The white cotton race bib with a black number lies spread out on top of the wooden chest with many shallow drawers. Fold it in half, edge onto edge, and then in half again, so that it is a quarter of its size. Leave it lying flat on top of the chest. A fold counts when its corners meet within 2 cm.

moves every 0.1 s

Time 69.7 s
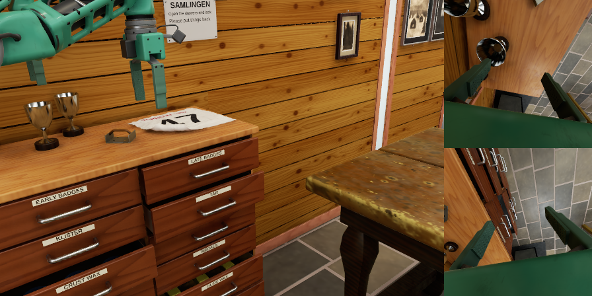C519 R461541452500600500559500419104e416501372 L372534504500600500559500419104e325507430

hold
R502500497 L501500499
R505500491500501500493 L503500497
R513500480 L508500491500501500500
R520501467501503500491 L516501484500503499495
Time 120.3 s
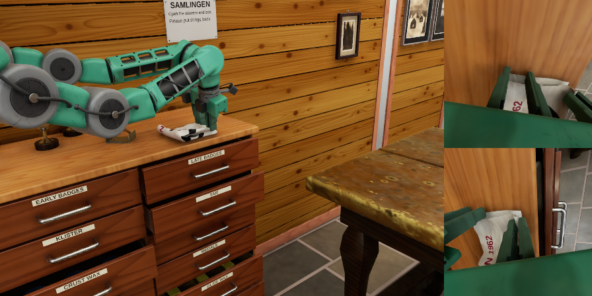C519 R489586533498594535566528430006e437540434 L479588556512599507550500413030e389525506

L503488502
L503491502
L502495501
L501497501
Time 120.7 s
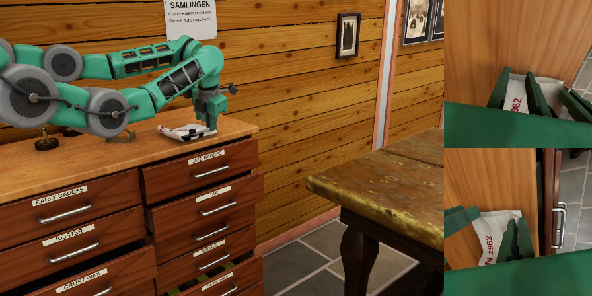C519 R489586533498594535566528430006e437540434 L480584557512599507550500413030e390522507

hold
hold
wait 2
R501499501
R503499502
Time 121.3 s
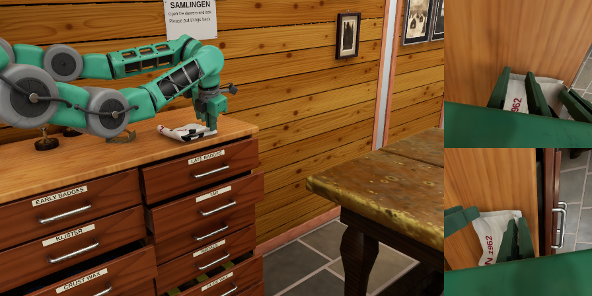C519 R489586533498594535566528430006e437540434 L480584557512599507550500413030e390522507

R504499502
R504500502
R503499502
hold
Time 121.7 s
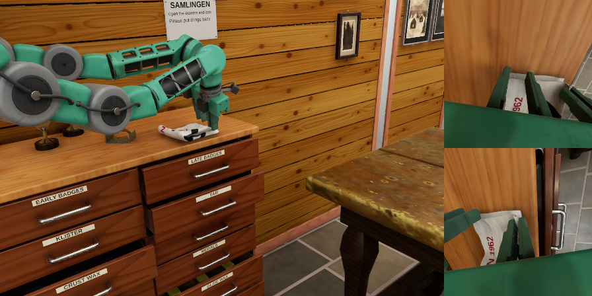C519 R490585534498594535566528430006e438539435 L480584557512599507550500413030e390522507

hold
hold
R500502501
R500504501500500499520
R500505501
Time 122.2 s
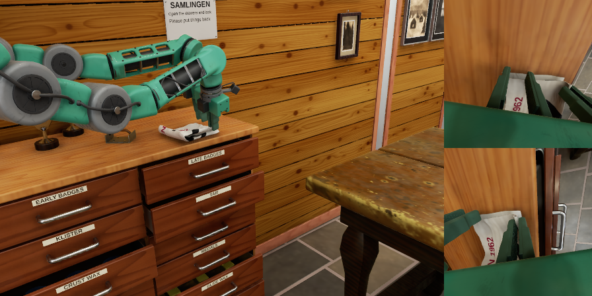C519 R491586534498594535566527430006e438538435 L480584557512599507550500413030e390522507

R499504501
R499502500
R500500500
R500498499
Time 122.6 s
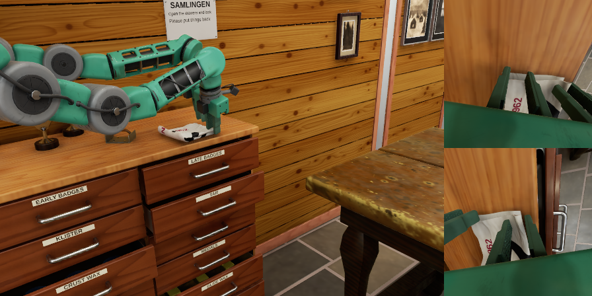C519 R490587535499594535566527430026e438539435 L480584557512599507550500413030e390522507

R500496499
R500493497
R500490496
R501486494
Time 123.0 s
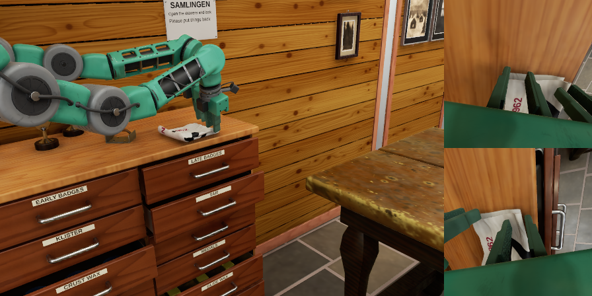C519 R490585534499594535566527430026e438539434 L480584557512599507550500413030e390522507

R500483494
R500483494
R500486495
R500493496
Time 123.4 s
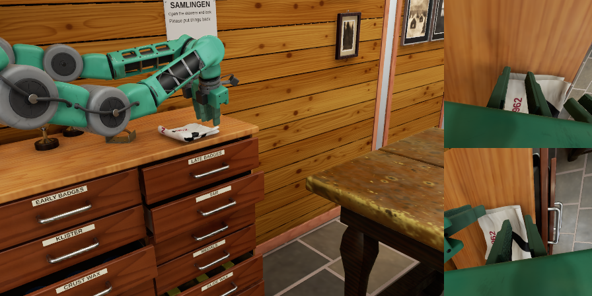C519 R490579531499593535566527430026e438539433 L480584557512599507550500413030e390522507

hold
R500499500
hold
hold
L499499500500504500504
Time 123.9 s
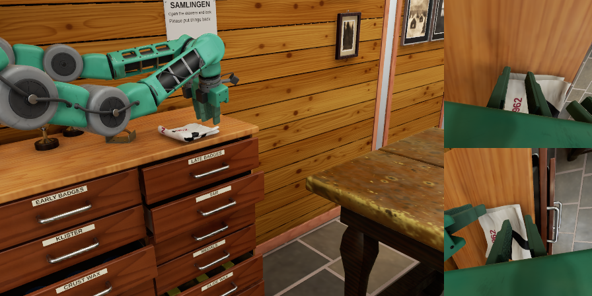C519 R491578531499594535566527430026e438539433 L480584557512599507550500413030e390522507

L497498501500509501500
L493496503501517502500
L490495505501524504500
L488495505502529504500
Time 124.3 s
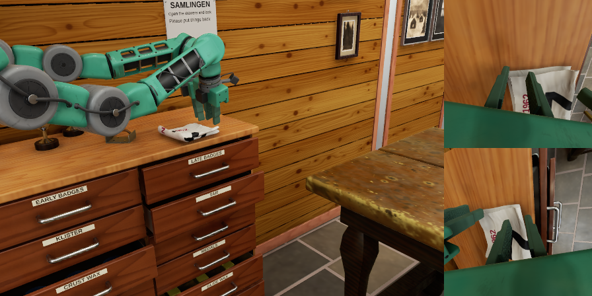C519 R490578531499594535566527430026e438539433 L478583558510599505528502404034e389522508

L488496505502532505500
L488497503501533504500
L489498502501533505500
L489498503501534504500
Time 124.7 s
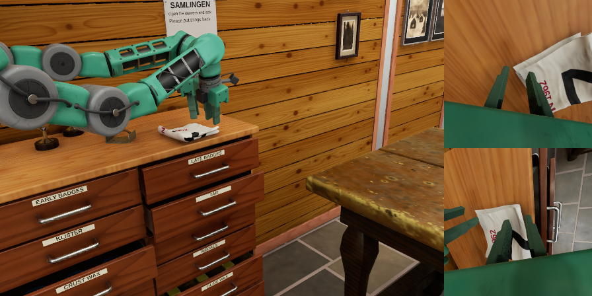C519 R491578531499594535566527430026e438539433 L474582559507600504491504400034e388521509

L489500502500534504500
Re500501500 L489501501500534504500e498493502
L490501501500533504500
L491501501500532503500
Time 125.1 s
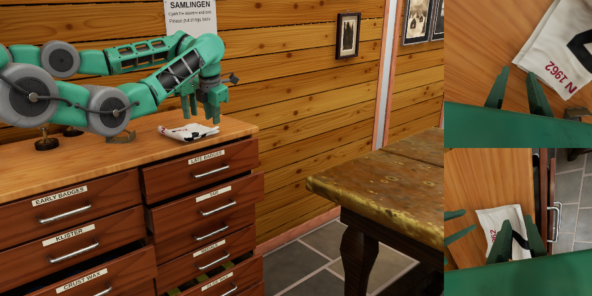C519 R491578531499594535566527430026e438539433 L470582560503600502445503416034e387519509

L491502501499529503500
L493503500499523502500
L496502500499515502500
L498501500499508501500
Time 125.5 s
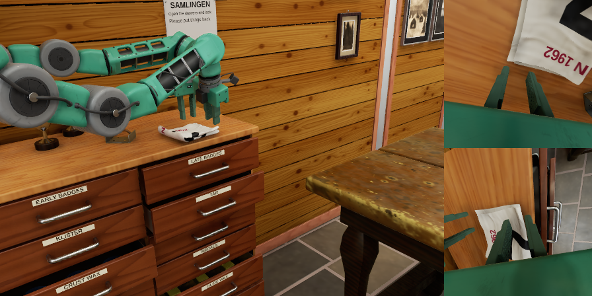C519 R490578531499594535566527430026e438539433 L467583560500600500424500434034e387518510

L499500500
hold
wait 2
R500503501 L501503499
R499507501 L500506499501501500500
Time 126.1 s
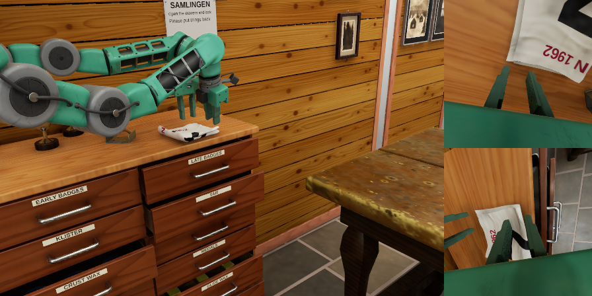C519 R491578531499594535566527430026e438539433 L467583560500600499424500436034e387518510

R498511502 L500510499501502500500
R498514502 L500512499501503500500
R498515502 L501513499500503500500
R499514502 L501511499
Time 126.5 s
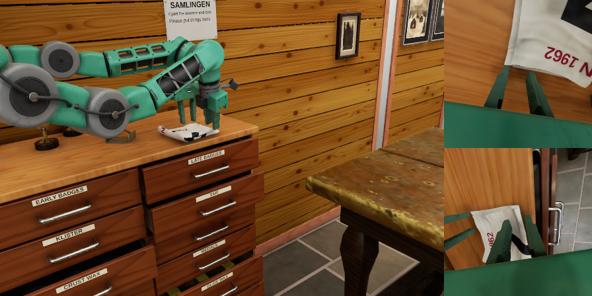C519 R490582532499594535566527430026e437540433 L467586559500600500422500438034e387520509

R500511502 L501509499500502500500
R500508502500500500474 L500507499
R500504501 L500504500
R499502501 L500503500
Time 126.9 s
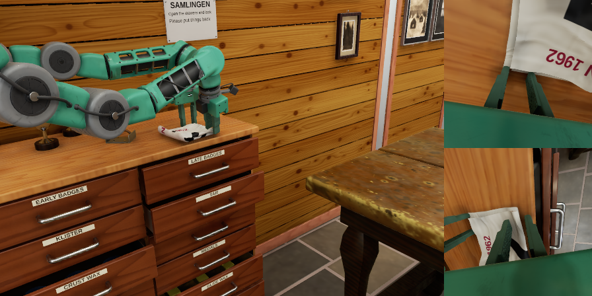C519 R490586532499594535566527430026e437541433 L467589559500600500420500439034e387520509

R499502501
R499503501 L500502500500501500500
R500504501
R500503501
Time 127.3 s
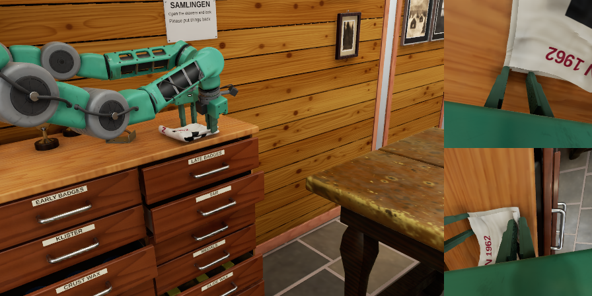C519 R489587533499594535566527430006e437541433 L468590559500600500420500440033e387520509

R500501501
hold
R500498500
R500497500
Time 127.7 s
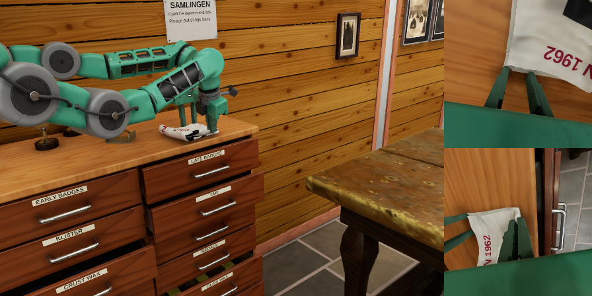C519 R489587533499594535566527430004e437541433 L468590559500600500420500440033e387520509

R501496501
R502496501
R504497502
R505499502
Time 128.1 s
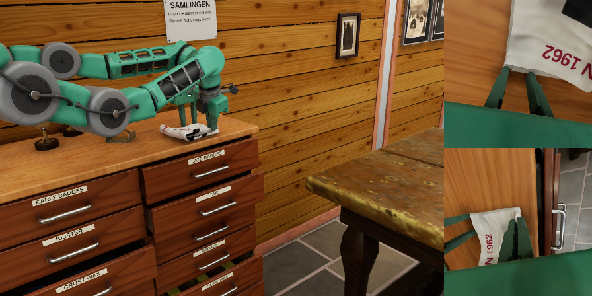C519 R490586534499594535566527430004e437540434 L468590559500600500420500440033e387520509

R505500502
R505500502
R504500502
R503500501
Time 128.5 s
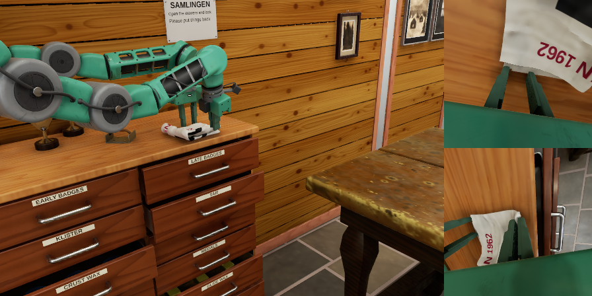C519 R492586535499594535566527430004e439538435 L468590559500600500420500440033e387520509

hold
hold
hold
R499500501
R498500501
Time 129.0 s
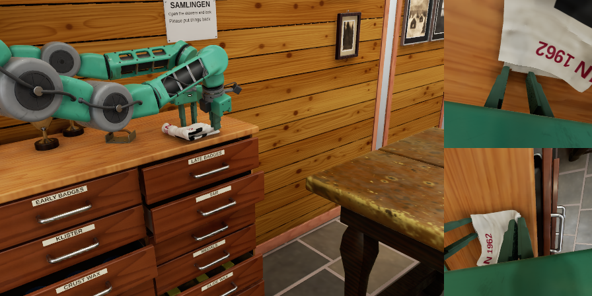C519 R492586535499594535566527430004e439537435 L468590559500600500420500440033e387520509

R497501501
R496502500
R496502499
R496502499
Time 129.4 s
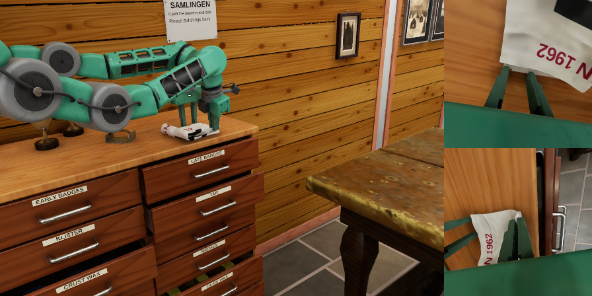C519 R491586535499594535566527430004e438538435 L468590559500600500420500440033e387520509

R496502499
hold
hold
hold
R499500500500500501500 L498503500
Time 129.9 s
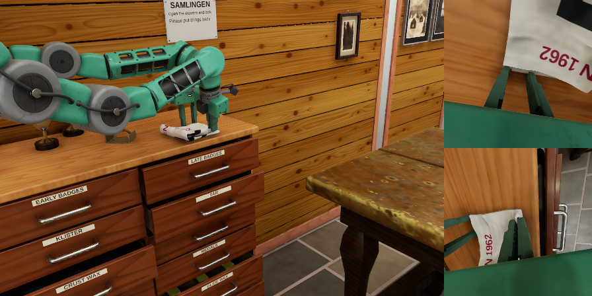C519 R490587535499594535566527430004e438539435 L468590559500600500420500440033e387520509

R499500499
R498501498
R497501498
hold
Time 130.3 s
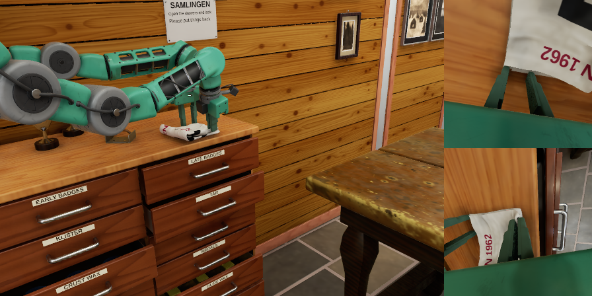C519 R489587534498594535566528430004e437539434 L468590559500600500420501440033e387520509

R498500499 L498504500
hold
L498503500
L498502500
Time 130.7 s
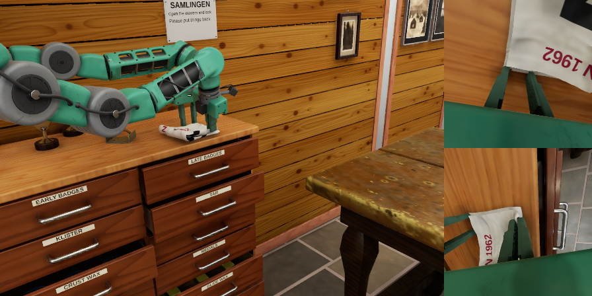C519 R489587534498594535566528430004e437540434 L468590559501600500420501440033e387521509

L497499500
L497495501
L497491503
L498488504
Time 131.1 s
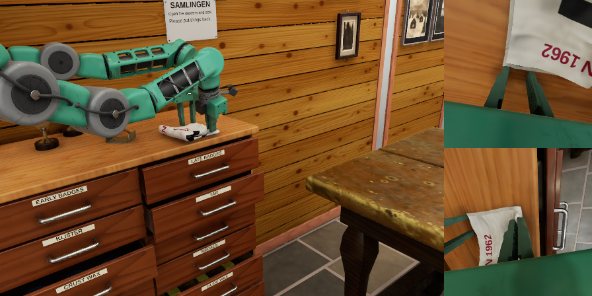C519 R489587534498594535566528430004e437540434 L467587560500600500420500440034e386521509

L498488504
L498490503
L498491502
L499494501
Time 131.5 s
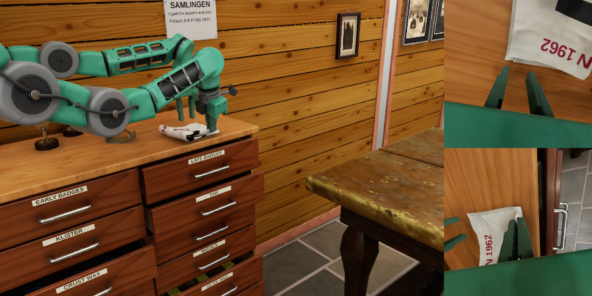C519 R489587534498594535566528430004e437540434 L466584561500600500420500440034e386520510

hold
hold
hold
R499501501
R498501502500500499522
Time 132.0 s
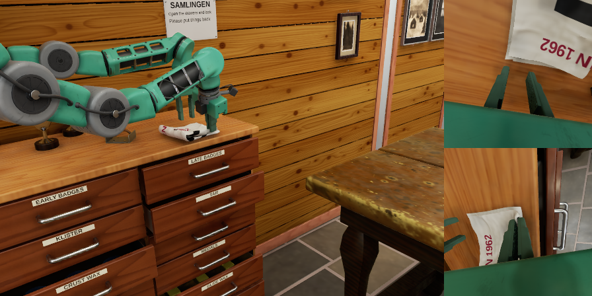C519 R489587534498594535566528430004e437540434 L466583561500600500420500440034e386520510

hold
hold
hold
hold
